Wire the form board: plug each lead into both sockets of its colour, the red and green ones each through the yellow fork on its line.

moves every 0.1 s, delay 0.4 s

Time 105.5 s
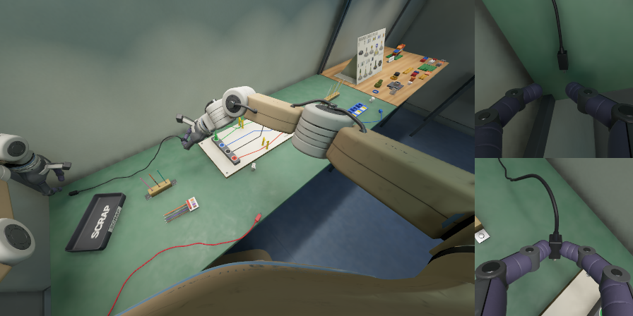C551 R448608359434570527512475596006t500490646i500512646e541552309 L335628321471596504527512405023t500520646i500481647e384577261

hold
hold
hold
hold
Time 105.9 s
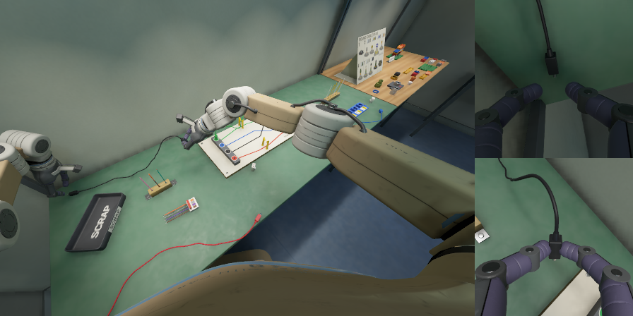C551 R448608359434570527513475596006t500490646i500512646e540552309 L334633320467594491527500404023t500520646i500481647e384571266

L502497498
L503497498
L504496498
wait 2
L504503499500497500500
L506508500500494500500
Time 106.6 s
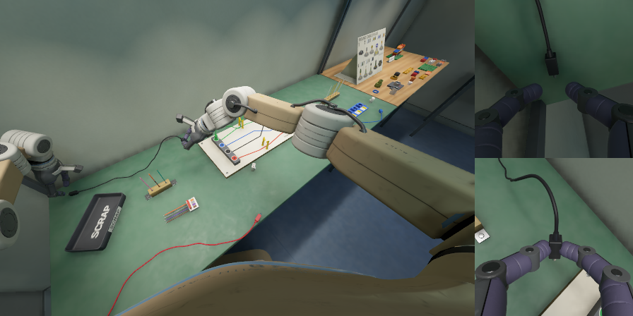C551 R448608359434570527512475596006t500490646i500512646e540552309 L335633321467594491526500404023t500520646i500481647e384571266

L506512501500493500500
L506514500500493500500
L504513499
L501509497
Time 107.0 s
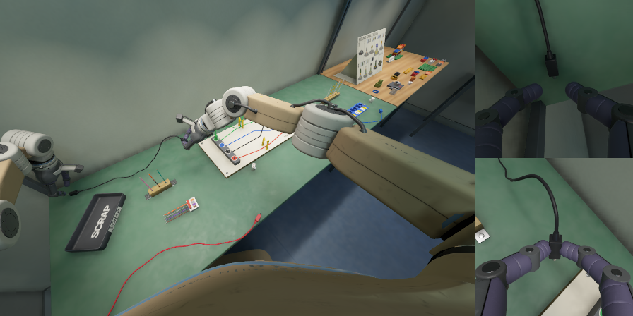C551 R448608359434570527512475596006t500490646i500512646e540552309 L336635321467594490529500404023t500520646i500481647e385570268

L501503496
L502499496
hold
hold
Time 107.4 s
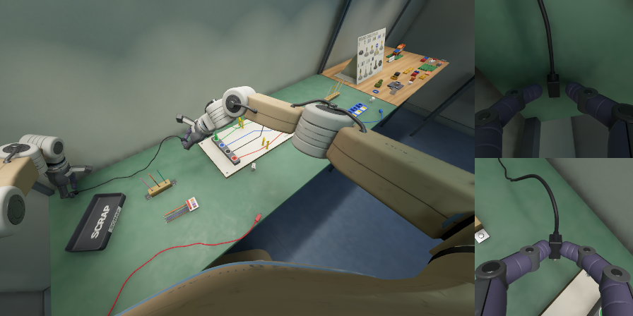C551 R448608359434570527512475596006t500490646i500512646e540552309 L337641322469594487537500407023t500520646i500481647e388564273

L503497496t500500501
L503496496i500499501
hold
L503496496t500501500
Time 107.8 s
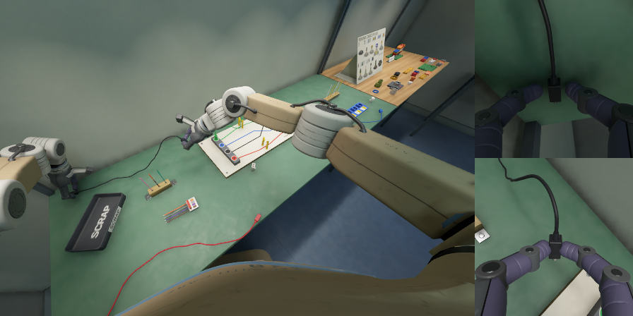C551 R448608359434570527512475596006t500490646i500512646e540552309 L336642322468594488537500407022t500520646i500481646e388564274

hold
hold
hold
hold
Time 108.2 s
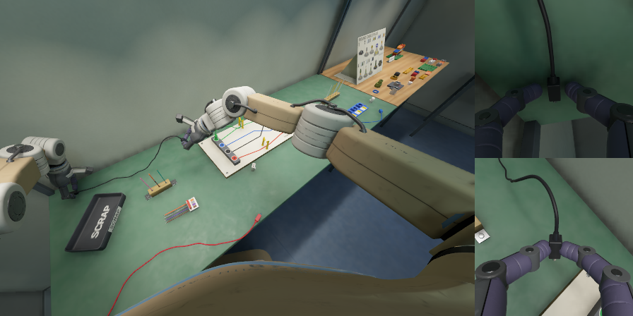C551 R448608359434570527512475596006t500490646i500512646e540552309 L336642322468594487536500407023t500520646i500480647e388565272

Lt500495500i500506500
hold
Lt500495500i500507499
Lt500494500i500507499
Lt500495500i500506500
Lt500499499i500501499
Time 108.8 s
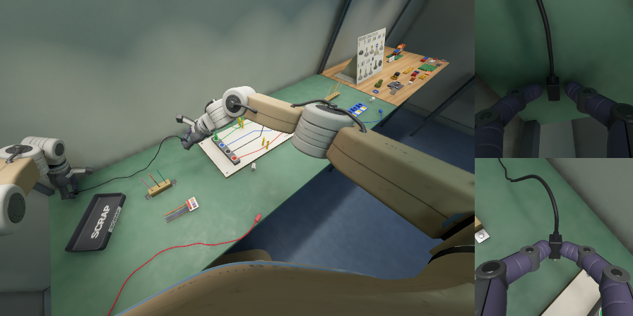C551 R448608359434570527512475596006t500490646i500512646e540552309 L336642322468594487536500407017t500517646i500484647e387566272

Lt500491495i500515493
L502497497t500481490i500528484
Lt500475487i500535478
hold
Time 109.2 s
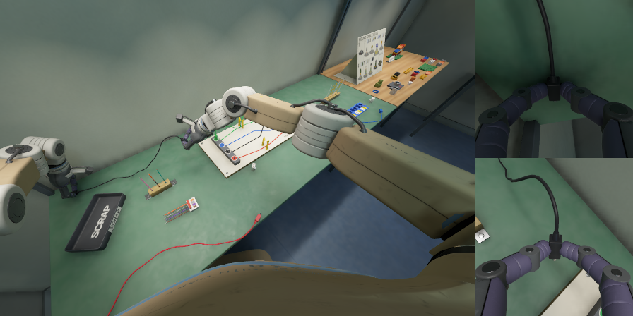C551 R448608359434570527512475596006t500490646i500512646e540552309 L336641322468594487536500407010t500514647i500487648e387566272

hold
hold
hold
R502497498 L504490497503499499500
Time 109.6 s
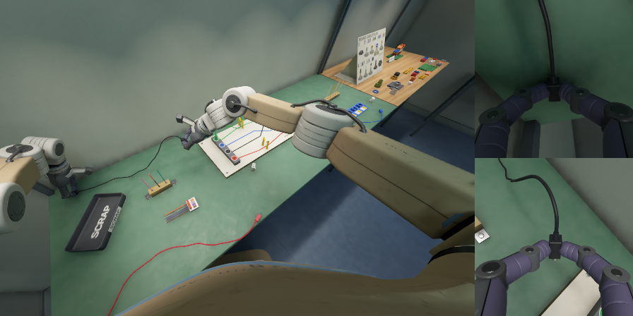C551 R448608359434570527512475596006t500490646i500512646e540552309 L336642322468594487537500407006t500512645i500489646e388565273

R502496498 L504480497507498498500
R501495498 L503470495512497497500e488520475
R501494498 L502463494515496496500e494518479
R502493498 L500458494516495496500e502517487
R504493499 L502458496517494496500e509514497
R509494502 L506458499517494495500e516511506
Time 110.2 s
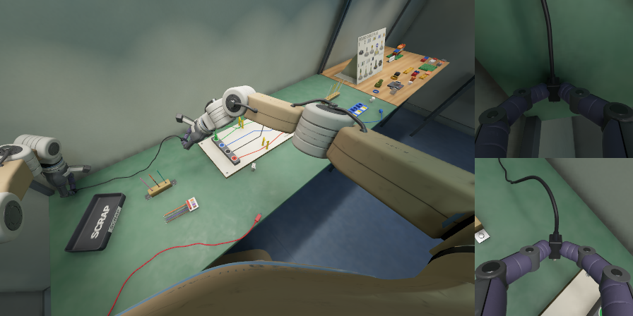C551 R448607359434570527512475596006t500490646i500512646e540552309 L337636322470595494538506408006t500512645i500489646e384572265

R517494505501501499500 L512462502516495495500e521507513
R530494511502502499500 L524472508514496495500e526505516
R541494518503503498500 L535480514512497494500
R546495520503504498500 L539487518510498494500
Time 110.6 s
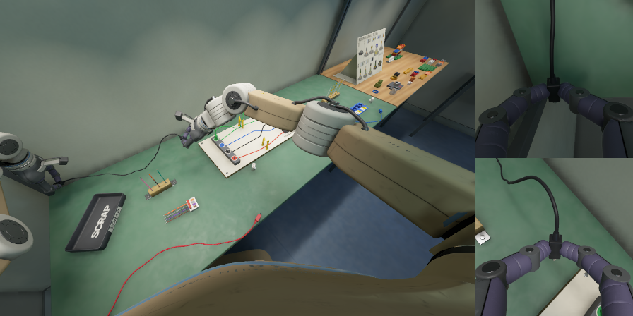C551 R448605359434570527513475596006t500490646i500512646e542551310 L337619321475595516546526415006t500512645i500489646e389580262

R547495520504504498500 L538491519508498494500
R546496519504503498500 L538491519508498494500
R546495520503503498500 L539491519508499495500
R547495521503504498500e527494502 L539491519508499495500
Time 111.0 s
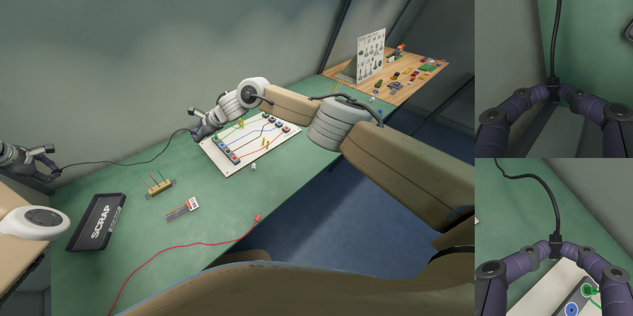C551 R462603366437571532515471595006t500490646i500512646e555551314 L348609327482592535553539425006t500512645i500489646e402583269

R548495522504504498500e527493501 L539491519509499494500
R546496520503503498500 L539492518509499494500
R546496520503504497500 L539492519508499494500
R546495520504504497500 L538492519508499495500
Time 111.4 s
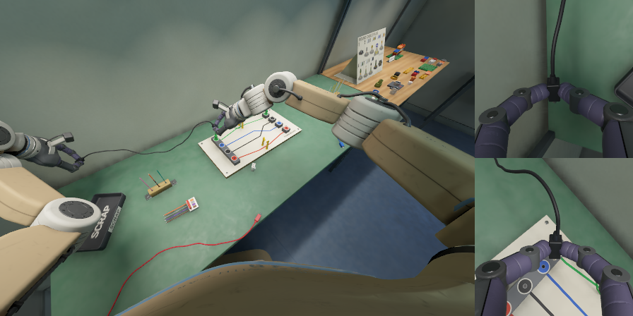C551 R482601375441571539520466592006t500490646i500512646e570550315 L365605336489588545558543431006t500512645i500489646e414584273

R545495521504503498500 L537492518509498495500
R546495521503504498500 L539492519509498494500
R545495520503504498500 L538492519508499494500
R542496519504504498500e511493499 L534493517508499495500
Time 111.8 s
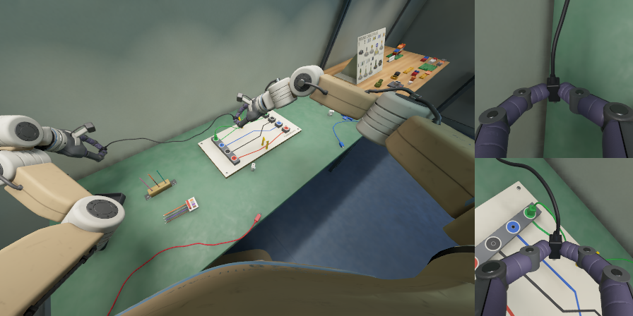C551 R503600385446571546523460589006t500490646i500512646e581549313 L382602345495583556563546438006t500512645i500489646e424586273

R539496517504503498500 L532493515508499495500
R532496513503503498500 L526494512507500496500
R523496510 L519495509505500497500
R511497505501501499500 L509497504
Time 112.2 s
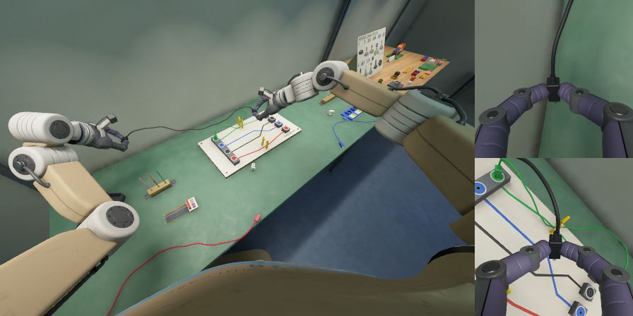C551 R523599395451570552527455585006t500490646i500512646e588547312 L399599354500575566569548445006t500512645i500489646e430589270

L502499500501500499500
hold
hold
L499498498
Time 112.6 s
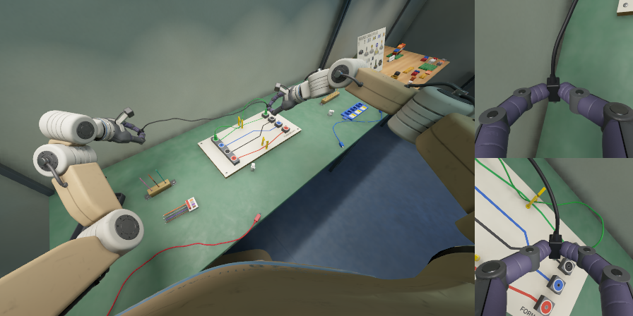C551 R535598401454569556529452583006t500490646i500512646e590545311 L409597359503570571572549450006t500512645i500489646e430591268

hold
R500499498
hold
hold
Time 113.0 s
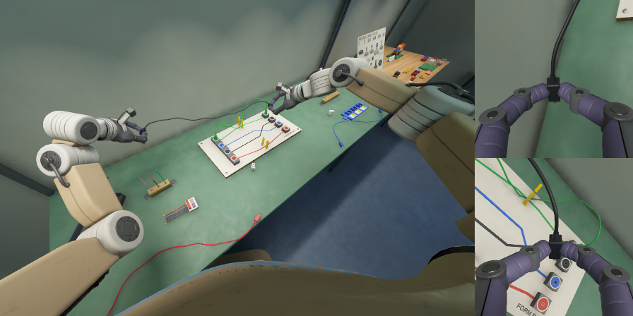C551 R536598401454569556529451583006t500490646i500512646e590545311 L409597360503569572572548450006t500512645i500489646e431591268

hold
B500498501
B500492504
B500484509
R502499498 B500476514
B500468518
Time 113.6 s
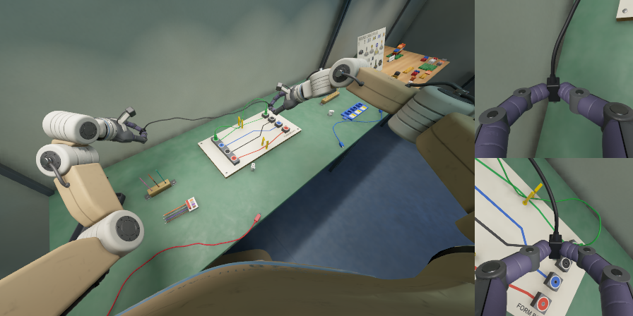C551 R536598401454569556529451583006t500490646i500512646e591545311 L409597360503569572572548450006t500512645i500489646e431591268

B500460522
B501454526
B501448530
B501443532
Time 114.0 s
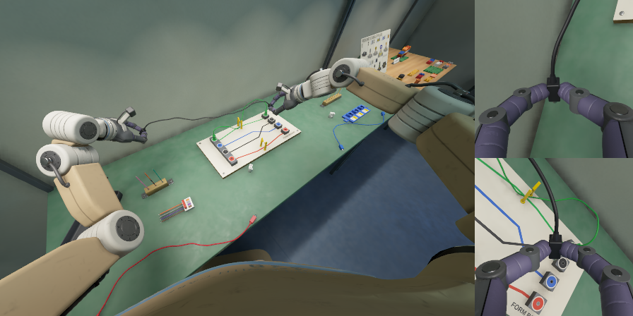C551 R536598401455569556529451582006t500490646i500512646e590545310 L410597360503569572572548450006t500512645i500489646e430591268

B501437535
B501435536
B502432538
B502431539
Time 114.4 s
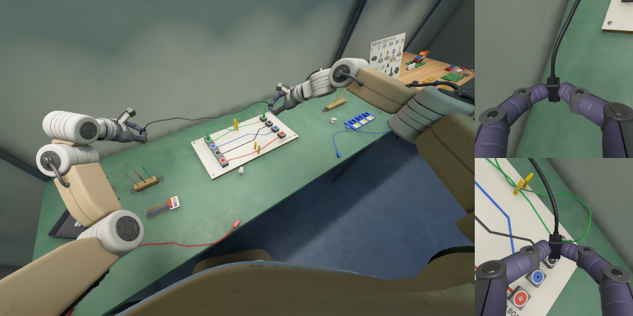C551 R536598401455569556529451583006t500490646i500512646e591545311 L409597360503569572572548450006t500512645i500489646e432591268

B501430539
B501433538
B502434537
B502435536
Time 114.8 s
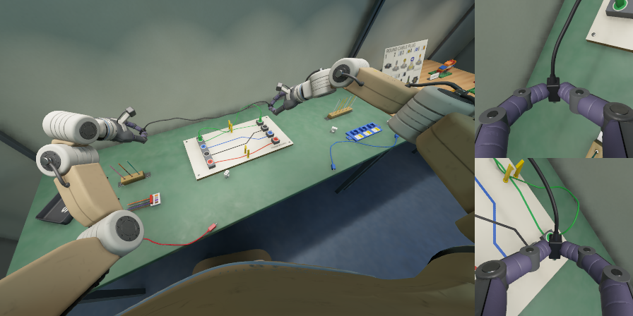C551 R536598402454569556529451582006t500490646i500512646e588545309 L409597360503569572572548450006t500512645i500489646e428591269

B501440534
B501446531
R497497497500500500500 B501450528
B500457524
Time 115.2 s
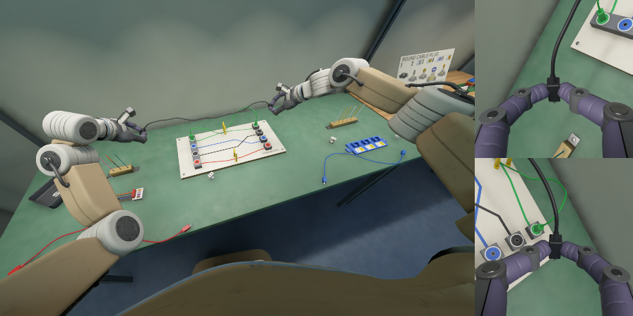C551 R536598402454569556529451583006t500490646i500512646e588545310 L409597360503569572572548450006t500512645i500489646e428591269

R499498498 B500464520
B500472516
B500480511
B500489506
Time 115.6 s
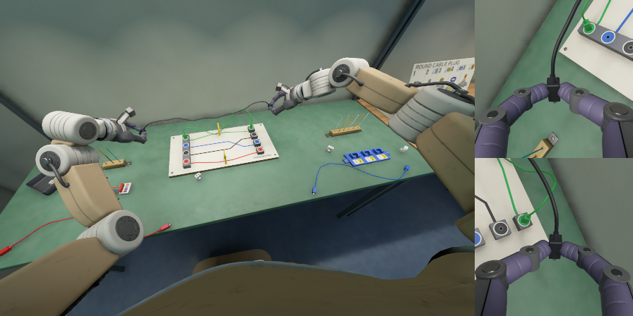C551 R536598401454569556529452583006t500490646i500512646e588545310 L409597360503569572572548450006t500512645i500489646e428591268

hold
hold
hold
hold
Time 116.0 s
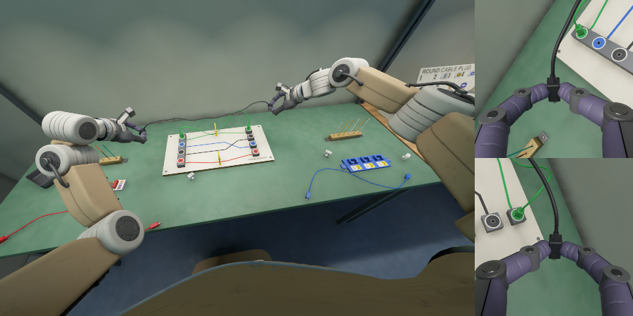C551 R535598401454569556529452583006t500490646i500512646e589545311 L409597360503569572572548450006t500512645i500489646e430591268

hold
hold
hold
R500509498501500499500 L500509498500500501500
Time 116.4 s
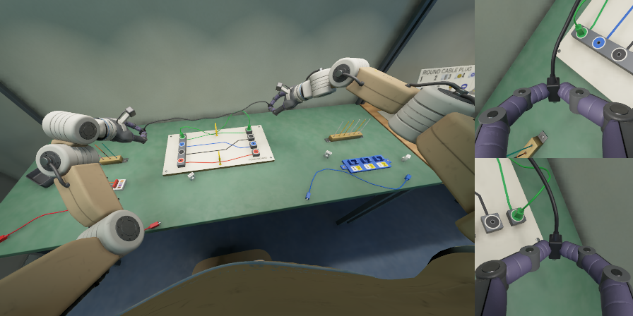C551 R536598401454569556529452583006t500490646i500512646e591545311 L409597360503569572572548450006t500512645i500489646e431591268

R501520497501500498500 L501521499500500502500
R502529497501500497500 L501530499499500502500
R502533497501500497500 L501534499499501502500
R502535497501500497500 L502536499499501503500
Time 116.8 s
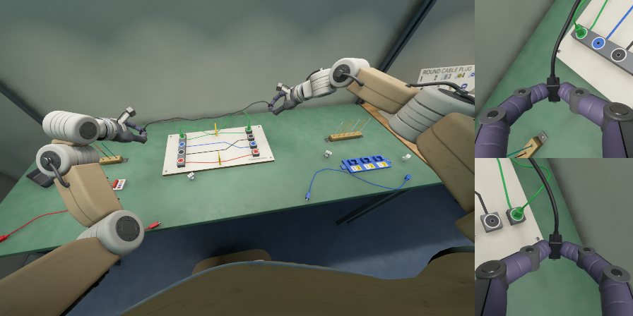C551 R536600401455569557529451582006t500490646i500512646e591546311 L409599360503569572572549450006t500512645i500489646e430592267

R503535497502500496500 L503537498500500503500
R501534496 L504537498
R497531495501501500500 L506533500
R489517493500503507500 L514518503504498494500
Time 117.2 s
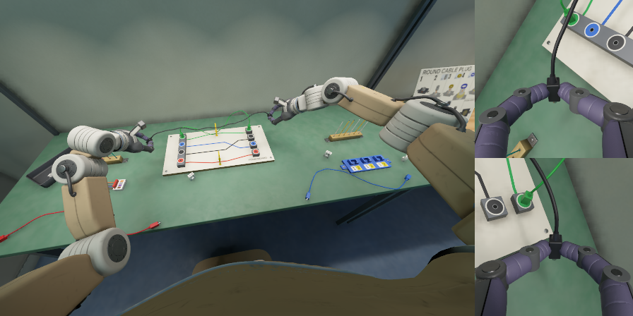C551 R537614401458570557526449582006t500490646i500512646e589554310 L410614360500571571569551449006t500512645i500489646e421598258

R481504491499504513500 L521504504508496489500
R480497490499505516500 L522497504509495486500
R480496491498506517500e502512494 L520496505509496485500
R483496493498507517500e501512494 L516497504508497484500
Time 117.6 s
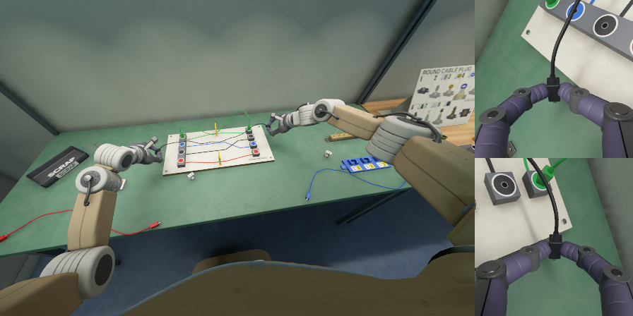C551 R535628399457569559529449581006t500490646i500512646e586562308 L414628361500569572571550451006t500512645i500489646e417600252

R485497493498507518500 L514498503507497484500
R488497493498508518500 L511498502507497484500
R489497494498509517500 L510498502506497484500e506500500
R489498494498509516500 L509497502506498484500e505499501
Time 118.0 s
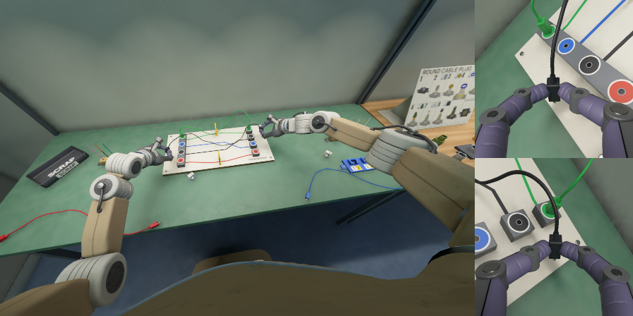C551 R526626397447558561548461579006t500490646i500512646e588567305 L423626364510558581584538462006t500512645i500489646e425602250

R489498494498509516500 L509498501506498485500
R489498495498508516500 L509498501506498485500
R490498495498507515500 L508498501506498486500
R493498496499506511500 L506498501504498489500
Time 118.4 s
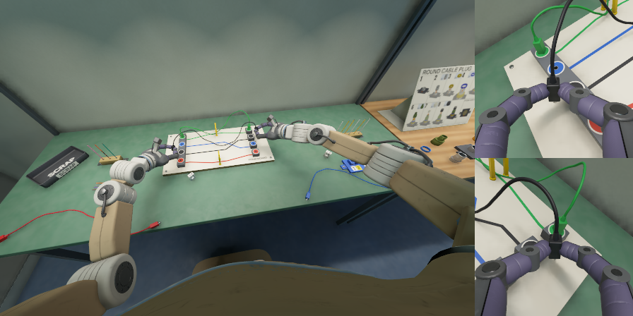C551 R521626395441546567566479572006t500490646i500512646e588575301 L428626365519547586593519468006t500512645i500489646e429603249

R494498496499505508500 L504499500503499493500
L502498500502500497500
hold
R500498499501500500500
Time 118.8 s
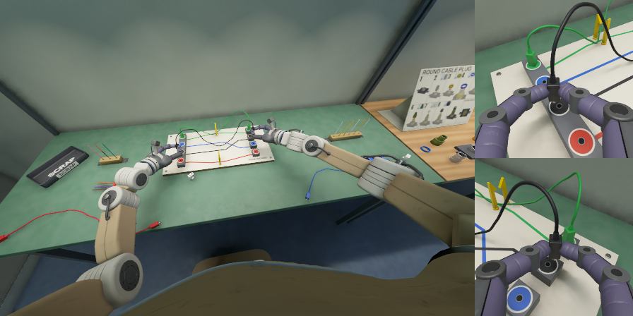C551 R517626393440536572576496565006t500490646i500512646e586582296 L432625366525536590596502472006t500512645i500489646e432603249

L500499499500500500500
hold
hold
hold
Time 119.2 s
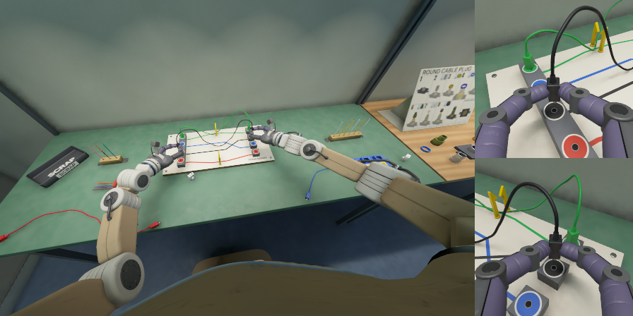C551 R517625393441534573578499563006t500490646i500512646e586583295 L433625367526533591596500472006t500512645i500489646e433603249

L499499499
R500498499 L497500499
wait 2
L500499499
R500503498 L500503499
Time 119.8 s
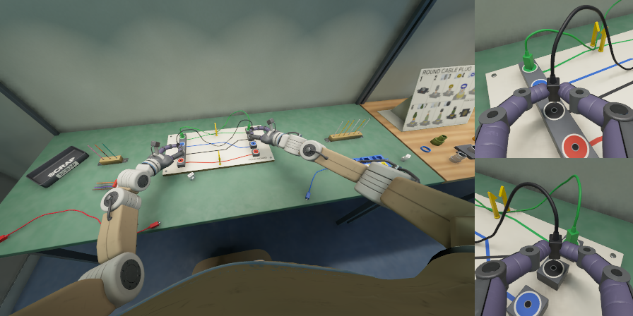C551 R517625393441533573578499563006t500490646i500512646e586583295 L432626367526534591596500473006t500512645i500489646e432603249

R500508498 L501507499
R499509498 L500507499
R499507499 L500506499
R500505499 L499505499
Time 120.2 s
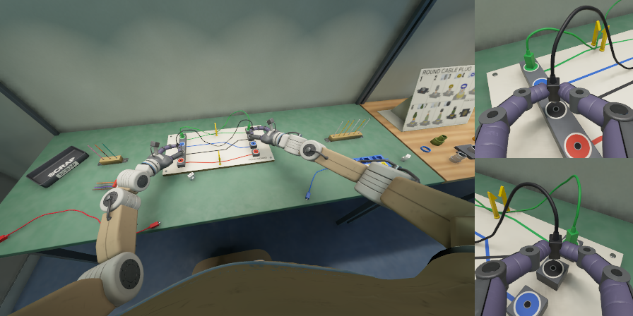C551 R517626393441533573578499563006t500490646i500512646e586583295 L432627367526533591596500473006t500512645i500489646e432603249

R499503499 L500504499
R499504499 L500504500
R499505499 L500506500
R500507499 L500507499
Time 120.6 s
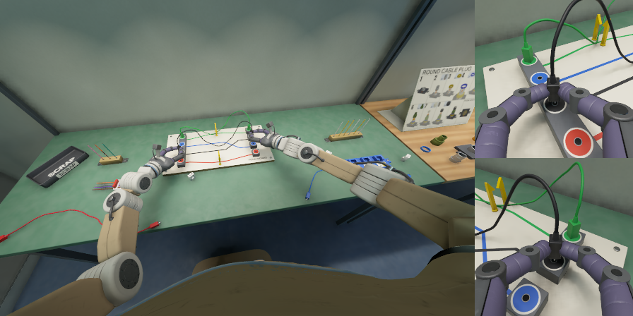C551 R517630393441533573578499563006t500490646i500512646e583584295 L432630367526534591596500472006t500512645i500489646e432603249

R500508499499500500500 L500508499
R499507499 L500509500
R499508499 L500508500
L500505500
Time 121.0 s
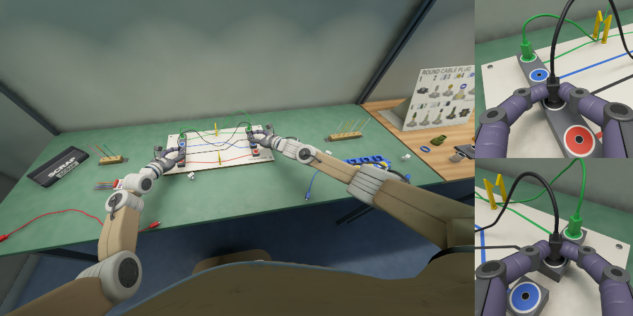C551 R516632394441533574578499563006t500490646i500512646e581585296 L432632368526533591596500473006t500511645i500489646e431603251

hold
hold
hold
hold
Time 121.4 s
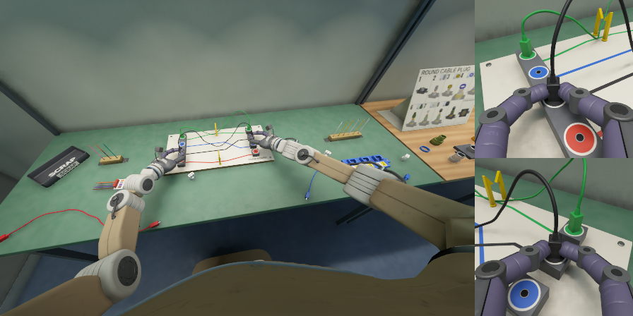C551 R516633394440532573578500563006t500489646i500512645e579585297 L432633368526532591596500472006t500512645i500489646e430602251

hold
R500500498 L500501499
R500497498 L500498499
R500497498 L500497499
